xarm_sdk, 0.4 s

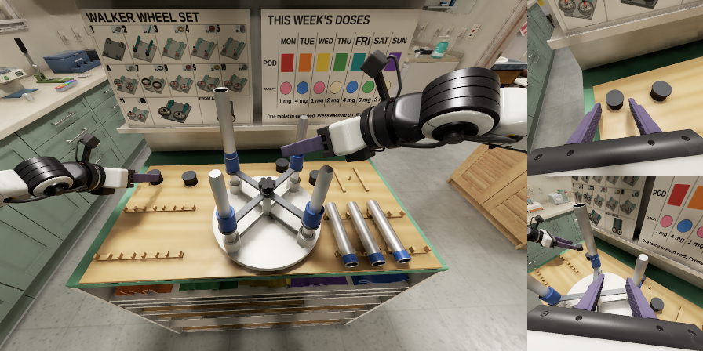R 498 -96 243, 60 51 -62, 55 -82 -14, 50. L 608 366 66, 71 -12 -70, -17 -99 0, 64. Base. Head -3 44. Camera 152 -4 492, 72 -3 -69, -5 -100 0
right.set_servo_cartesian([498.2, -96.1, 243.0, -166.9, -50.5, 23.9])
right.set_gripper_position(332)
left.set_servo_cartesian([608.0, 365.9, 65.5, 179.9, -45.9, -9.5])
left.set_gripper_position(424)
base.move(0.0, 0.0, 0.0)
head.move(-2.8, 43.9)

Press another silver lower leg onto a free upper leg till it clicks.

right.set_servo_cartesian([475.9, -181.7, 191.8, -169.1, -34.7, 16.9])
left.set_servo_cartesian([608.1, 365.9, 65.8, 180.0, -45.9, -9.5])
base.move(-0.2, 0.0, 0.0)
head.move(-2.9, 43.7)
